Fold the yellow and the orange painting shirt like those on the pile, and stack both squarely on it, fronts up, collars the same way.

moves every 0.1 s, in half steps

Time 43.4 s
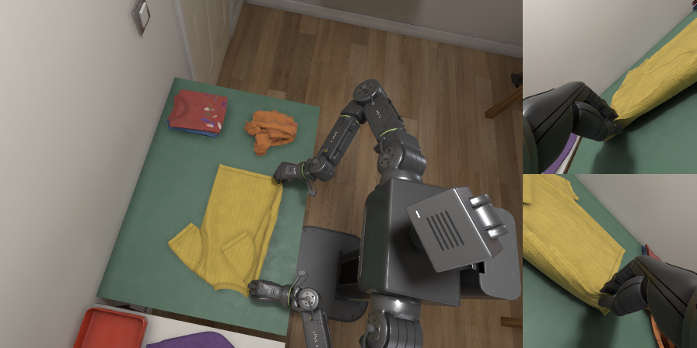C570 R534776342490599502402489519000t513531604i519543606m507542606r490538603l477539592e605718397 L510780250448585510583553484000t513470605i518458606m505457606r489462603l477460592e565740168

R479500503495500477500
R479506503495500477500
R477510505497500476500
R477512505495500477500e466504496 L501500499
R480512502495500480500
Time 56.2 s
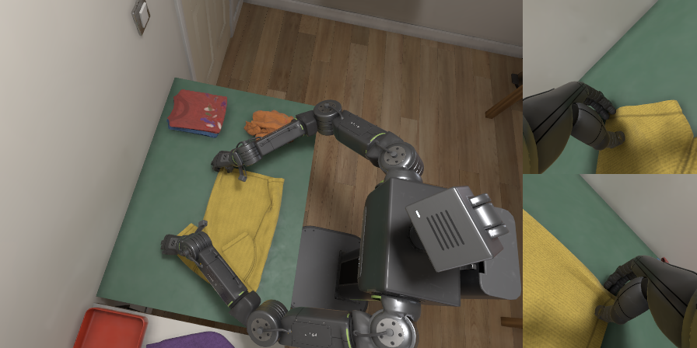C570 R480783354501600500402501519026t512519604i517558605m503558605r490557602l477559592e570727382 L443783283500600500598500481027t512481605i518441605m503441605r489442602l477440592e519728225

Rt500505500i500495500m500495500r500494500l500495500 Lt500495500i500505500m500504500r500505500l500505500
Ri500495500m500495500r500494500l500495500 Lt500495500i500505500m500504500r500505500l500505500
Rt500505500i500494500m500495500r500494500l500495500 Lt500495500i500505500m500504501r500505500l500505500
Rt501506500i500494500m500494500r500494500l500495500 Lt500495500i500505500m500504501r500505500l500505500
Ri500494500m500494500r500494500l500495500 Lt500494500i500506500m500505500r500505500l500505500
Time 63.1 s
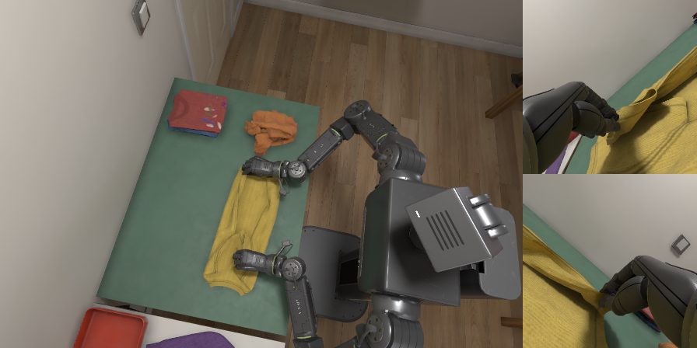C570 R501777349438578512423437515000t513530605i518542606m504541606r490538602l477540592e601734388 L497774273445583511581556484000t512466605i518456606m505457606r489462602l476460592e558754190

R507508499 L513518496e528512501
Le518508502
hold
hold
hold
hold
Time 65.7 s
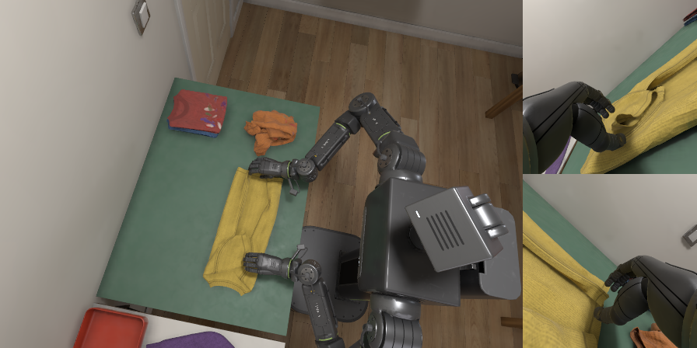C570 R512776347454588509413453516034t513516605i518563605m503563605r490563602l477565592e604728392 L510775270447584510583554484034t513485604i517437605m503438605r489437602l477436592e576759189

R519470497496500484500 L509478498499500493500e516508512
R517462495497500481500 L506474497499500493500e514508515
R516458496497500481500 L506472497500500492500e512508516
R514456495498500483500 L504472499499500493500e511508517
R513464496498500486500 L504476499499500493500e512508519
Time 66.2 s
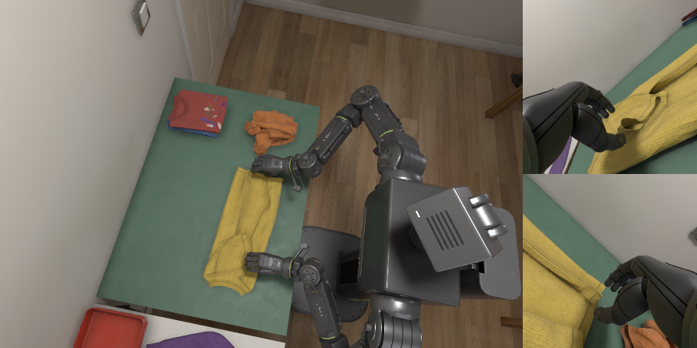C570 R516769347465593507408464518034t513516605i518563605m503563605r490563602l477565592e603722395 L511770270452587510585549483034t513485604i517437605m503438605r489437602l477436592e579760192

R510472496 L504484499e512506516
R506484497497500494500 L503490497499500496500e511504512
R504492499 Le505502506
hold
hold
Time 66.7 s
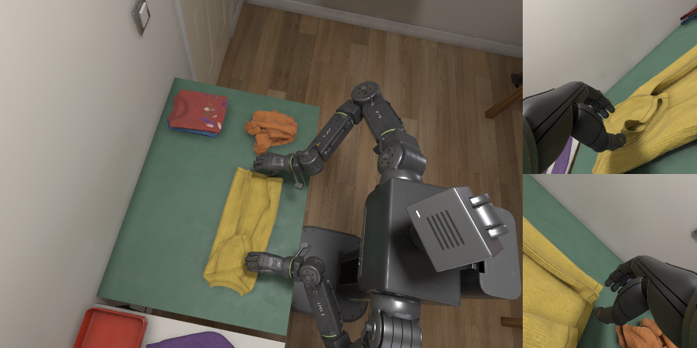C570 R517766346470595506407469518034t513516605i518563605m503563605r490563602l477565592e603720396 L512768270454589509587546483034t513485604i517437605m503438605r489437602l477436592e580761194

hold
R503498500501496499500t500498500i500502500m500502500r500502500l500502500 L500496500500502500500t500501500i500498500m500498500r500498500l500498500
R504496502501492499500 L499494501500506500500e504502502
R507494502500484497500 L494490503500512500500e506500500
R511494503499478496500 L491488505500518497500t500501500e493496493
R515492505499470493500 L487484507499524496500e471490480
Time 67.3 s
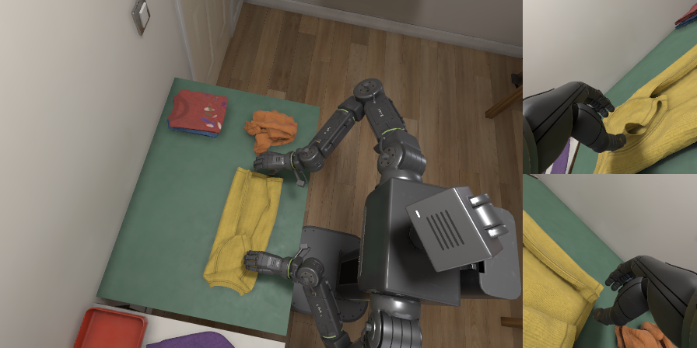C570 R518765347471596503405471511038t512514605i518565605m503565605r489565602l477566592e604716397 L511767270455589511586546478037t512485604i517435605m503436605r489435602l476434592e581761194

R518492508500466492500 L484482509499530496500
R518492508500460492500 L481480509497534494500
R520492507502458490500 L481478512499538493500
R521492505502456490500 L480478513499538493500
R521492505502456490500 L478480515497538494500
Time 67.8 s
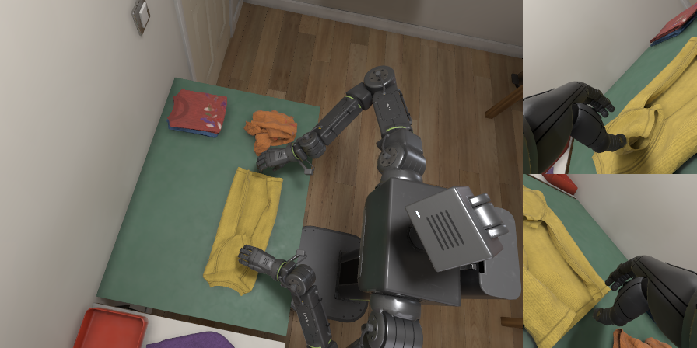C570 R522764348478597497404477483038t512514605i518565605m503565605r489565602l477567592e609704401 L507763273463591520580542456037t512486604i517435605m503436605r489435602l477434592e569756187

R520492504500458492500 L478482515496538493500
R517494501500460492500 L481484518496536493500
R516496499502462493500 L481486523496534493500
R514498495503462492500 L482490530495534494500
R514500495505462493500 L483492543493534493500
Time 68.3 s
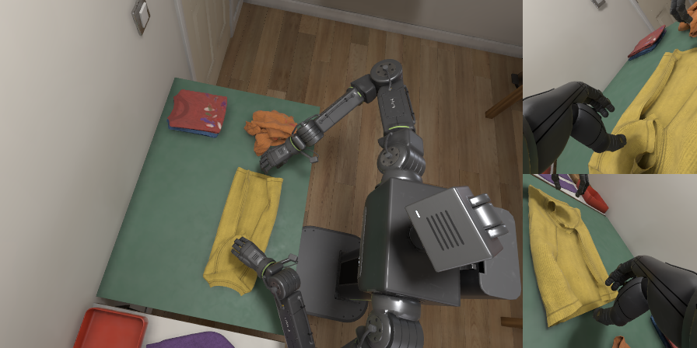C570 R526763349485599493412484455038t512514605i518565605m503565605r489565602l477567592e611698401 L503761278474593525567536435037t512486604i517435605m503436605r489435602l477434592e555749184

R515502489505460493500 L482492554492536491500
R513504488505460493500 L483490567489536491500
R513506485505460493500 L484490574489536491500
R515508484505460493500 L486490583486536491500
R515508484504460496500 L488492590486536491500
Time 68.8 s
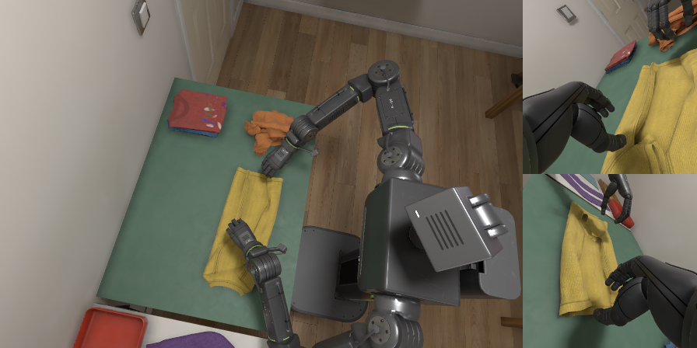C570 R529764346493599493428490432038t512514605i518565605m503565605r489565602l477567592e608700401 L499759293486597522550526417037t512486604i517435605m503436605r489435602l476434592e539745195

R513508485504462496500 L490492593486536494500e427464589
R512508484504464496500 L490494593487534495500e432458589
R511508485504468496500 L492494589487532495500
R509510486506470497500 L493494585487530495500
R508510488506474497500 L495494578489526497500
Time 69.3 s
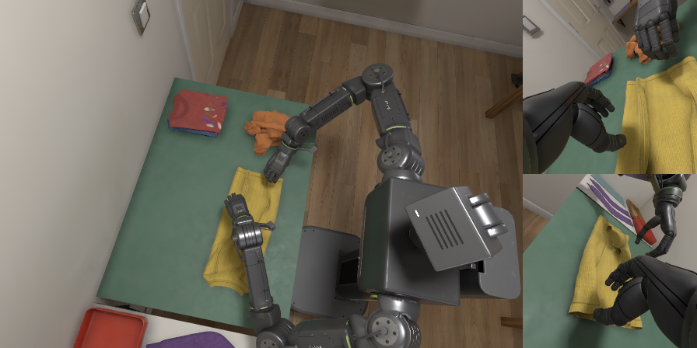C570 R531767344497600495447494415038t512514605i518565605m503565605r489565602l477567592e605703401 L497759312496599514529515405037t512486604i517435605m503436605r489435602l476434592e525737214

R506508489504476499500 L498496572490524498500
R503508489503480497500 L500500565493520498500
R502510490501484499500 L503506560493518498500
R502512490501486499500 L503514557494516500500
R502514493503488500500 L503522557494516500500
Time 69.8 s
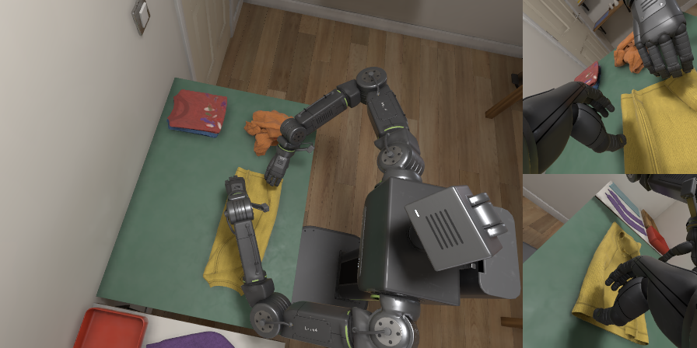C570 R531769342499600497460497408038t512514605i518565605m503565605r489565602l477567592e601707400 L497760326499600508514508401037t512486604i517435605m503436605r489435602l476434592e522732230

R502514493503488500500 L503530557494516500500
R502514493503488500500 L505534555494516500500
R503514494501488499500 L506536554494514500500e506480565
R503516494501488499500 L506540551496514501500e503472562
R502514493503490500500 L505540547496512501500e504468561
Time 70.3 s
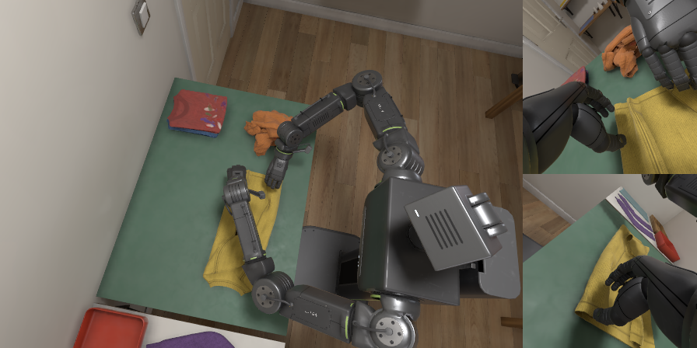C570 R532773341500600498469498405038t512514605i518565605m503565605r489565602l477567592e599710399 L498767338501600503502503400037t512486604i517435605m503436605r489435602l477434592e523728245

R502512493503492500500 L504538543496512501500e507466558
R500510494503494500500 L503534536496510501500e510472556
R502510496501494499500 L503530530e511476550
L502520520499504501500e510482540
R502504496 L502514514e507484529
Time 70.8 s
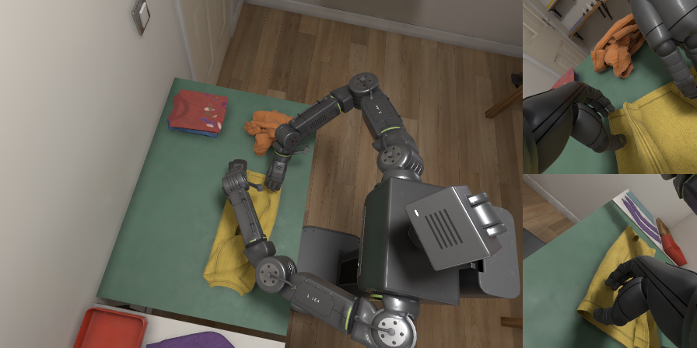C570 R532775341500600499474500404038t512514605i518565605m503565605r489565602l477567592e597712398 L498775346500600500496500400037t512486604i517435605m503436605r489435602l476434592e524722255

hold
hold
hold
R501498499 L503498497500502500500
hold
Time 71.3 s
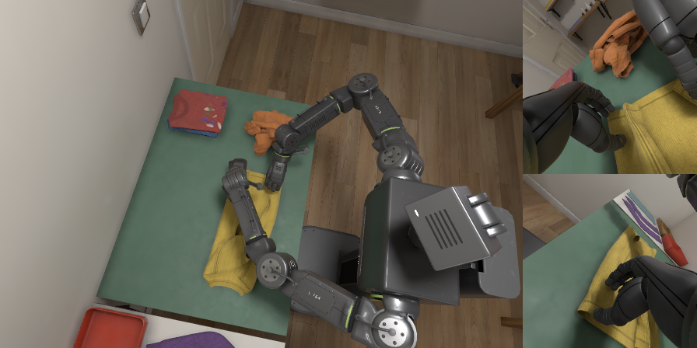C570 R532775340500600500474500404038t512514605i518565605m503565605r489565602l477567592e597712398 L498776347500600500495500400037t512486604i517435605m503436605r489435602l477434592e525721257

hold
hold
R502502496 L500502497
R500508494 L500508497
R500514492 L500514497e504496507
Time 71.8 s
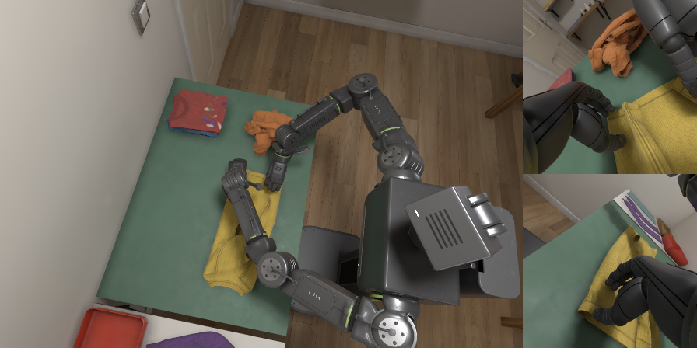C570 R532776340500600500474500404038t512514605i518565605m503565605r489565602l477567592e597712398 L498777347500600500494500400037t512486604i517435605m503436605r489435602l477434592e525721258

R499520490 L500518497e504496510
R499520490 L497520497e507496513
R498520491 L499520496e507498513
R500518494501498501500 L500518497e507498510
R502516496 L500514497e505498509
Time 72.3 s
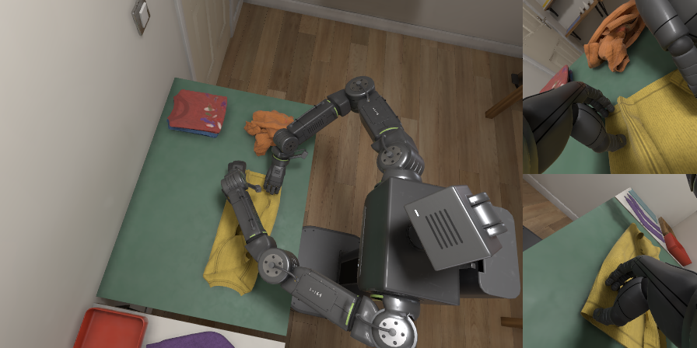C570 R531781339500600500474500403038t512514605i518565605m503565605r489565602l477567592e596715397 L497781347500600500494500400037t512486604i517435605m503436605r489435602l477434592e526721259

R502512496 L500512497e507498510
R501510499500500500500 L501508499
R501508499 L503508497
R501506499
L502506496m500499500
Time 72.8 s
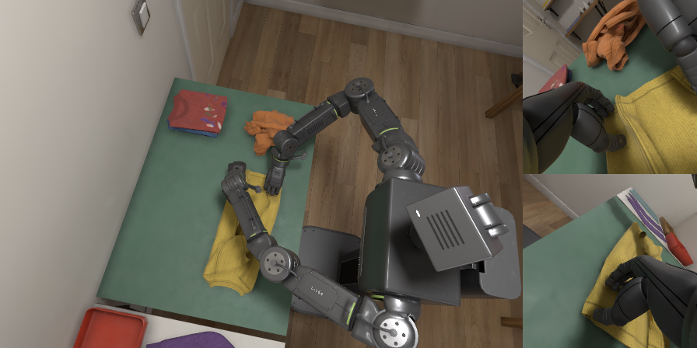C570 R531782339500600500474500403038t512514605i518565605m503565605r489565602l477567592e595716397 L497782347500600500494500400038t512486604i517436605m503436605r489435602l476434592e526720260

Lm501499500
Ri500500501 Li501500501
Rm500500501
Lm500499501
hold
Rt500505500i500494500m500495500r500495500l500494500 Lt500495501i500506500m500504501r500505500l500505500
Lt500495500m500505500
Ri500493500m500494500r500495500 Li500506500m500505500r500505500l500505500
Rt500505500i500493500m500495500r500495500l500495500 Lt500494500i500507500m500505500r500505500l500505500
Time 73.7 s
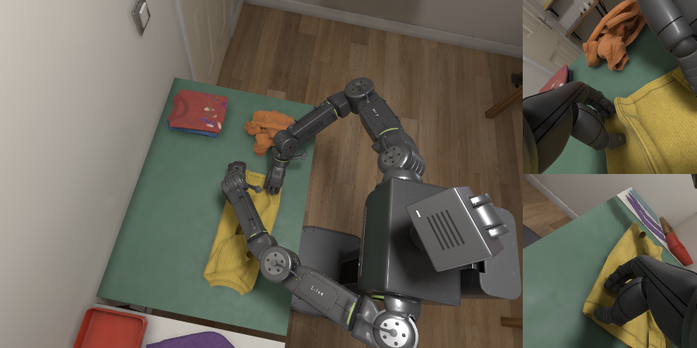C570 R531782339500600500474500403031t512516605i518560606m503560605r490560602l477561592e595716397 L497782348500600501494501400031t512483605i518439606m504440605r489440602l476439592e526720261

Rt500505500i500492500m500495500r500495500l500495500 Li500507500m500505500r500505500l500505500
Rt500505500i500492499m500494500r500495500l500495500 Lt500495500i500508499m500505500r500505500l501505500
Rt500506500i500491499m500495500r500495500l500495500 Lt500494500i500508499m500505500r500505500l501505500
Rt500506500i500492499m500495500r500495500l500495500 Lt500494499i500507499m500505500r500505500l500505500
Rt501507500i500494500m500495500r500495500l500495500 Lt500494500i500505500m500505500r500506500l500505500
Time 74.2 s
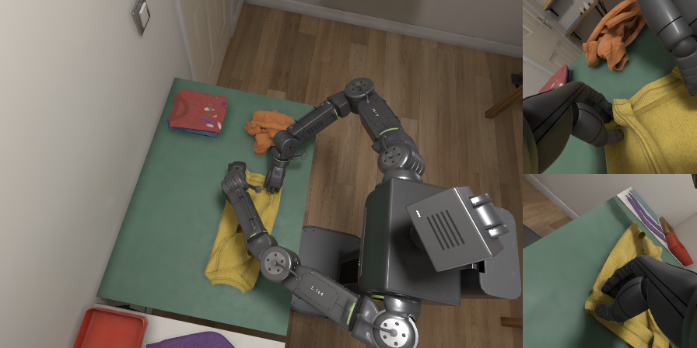C570 R531782339500600500474500403018t512520605i518549606m503553605r490553602l476553592e595716397 L497782348500600500494500400017t512478605i518448605m504447605r489448602l477446592e526720261

Rt501507500i500494500m500495500r500495500l501495500 Lt500494500i500505500m500505500r500506500l500505500
Rt501508500i500493500m500495500r500495500l501495500 Lt500494500i500505500m500505500r500506500l500505500
R501506499t501509499i500492498m500494500r500495500l500495500 Lt500493499i500506500m500505500r500506500l500505500
Rt501505499i500492498m500494500r500494500l500495500 Lt500492499i500506500m500505500r500506500l500505500
Rm500494499r500494500l500495500 Lt501491499i500507499m500505500r500506500l500505500
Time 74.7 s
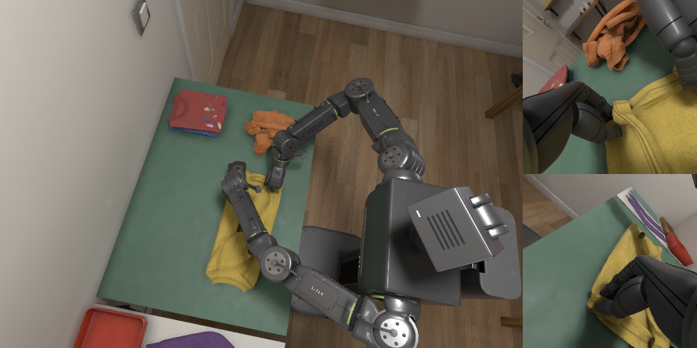C570 R531782339500600500474500403006t512524606i518541605m503546606r489545602l477546592e595716397 L497782348500600500494500400008t512474605i518453606m504453606r489457603l477454592e526720261

Rm500494499r500494500l500495500 Lt501497499i500503499m500506500r500505500l500505500
Rm500494499r500495500l500495500 Lm500506499l500505500
Rt501512497i499496499m500498499 Lt501493498i499504499m500502499
Rt503526491i498489495m501495497 Lt502479494i499511496m500504497
Rt505538482i497482490m501491494 Lt504466485i498518492m500507495
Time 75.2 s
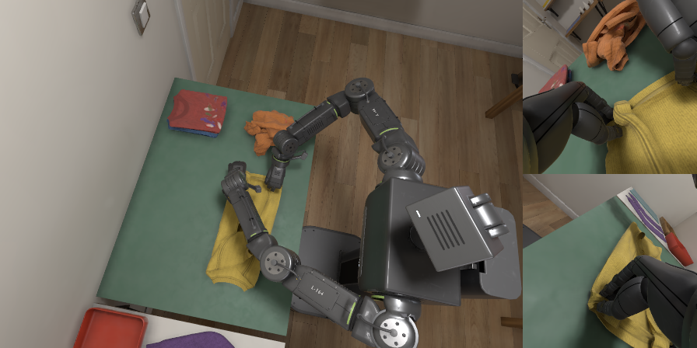C570 R531782339500600500474500403003t512525605i518539605m503542605r489539603l476540592e595716397 L497782348500600500494500400005t512474605i518456606m504456606r489461603l476460592e526720261

Rt506540479i497481489m501490494 Lt506459478i498522489m501510494
hold
hold
hold
hold
R500500497 L502502496
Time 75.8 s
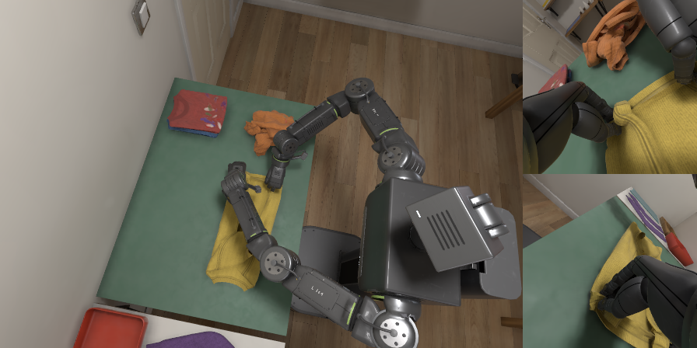C570 R531782339500600500474500403001t512528605i518541605m503542605r489539603l477539592e595716397 L497782347500600500494500400002t512471605i518456606m507456605r489461603l476460592e526720261

R500494497 L502496496
R500484497 L500486494
R502472496m501489494 L502476493500502500500
R502464493i497479488 L502466493
R502460490 L502460490
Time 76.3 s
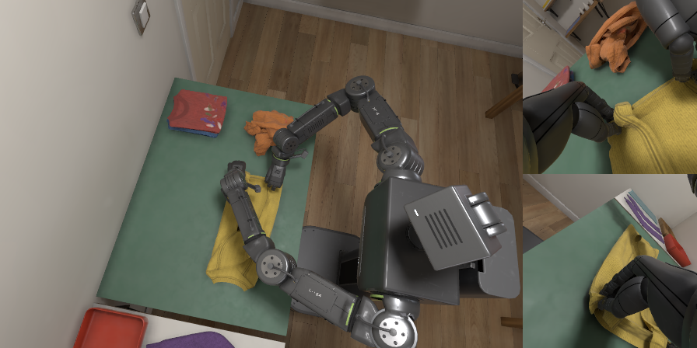C570 R531778338500600500474500403001t512528605i518541605m504542605r489539603l477539592e596714397 L497779347500600500494500400002t512471605i518456606m508456605r489461603l476460592e524719258

R499458487 L500456489503504500500
R498454486e490482504 L499452484
R497448479503500500500 L498448477506506500500
R495444474504500499500 L497444473508506500500
R496444471504500499500 L494444470510506499500e474480454
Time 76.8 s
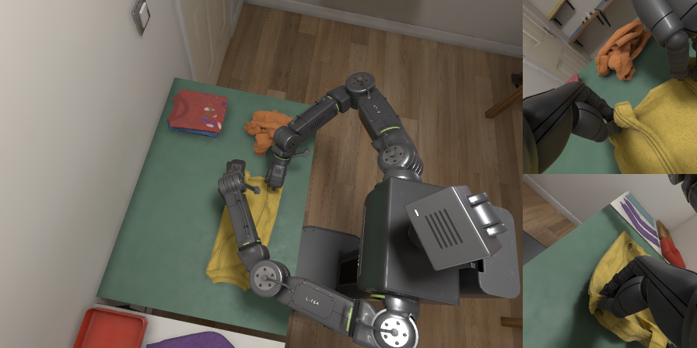C570 R530768335500600501474501403001t512528605i518541605m504542605r489539603l477539592e594711398 L496768343500600503490503401002t512471605i518456606m508455605r489461603l476460592e519716251

R494448473504500499500 L494448470511506498500e476482457
R495460477 L495458474
R497470481 L497470481507504499500
L500482489
hold
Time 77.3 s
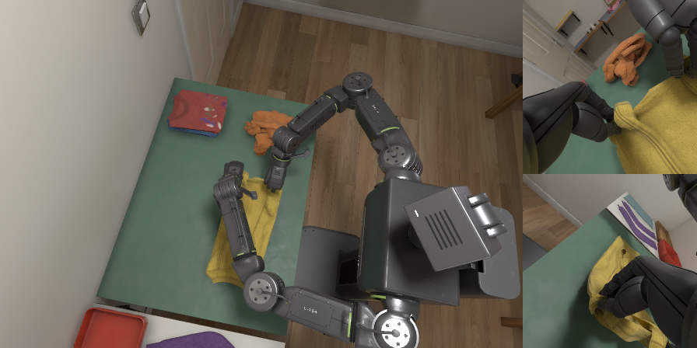C570 R529761331501600503474503403001t512528605i518541605m504542605r489539603l477539592e591710398 L495761340501600509488509401002t512470605i518456606m508455605r489461603l476460592e516714244

hold
R503498497
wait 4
L502498496
hold
hold
hold
R499492493 L502492493
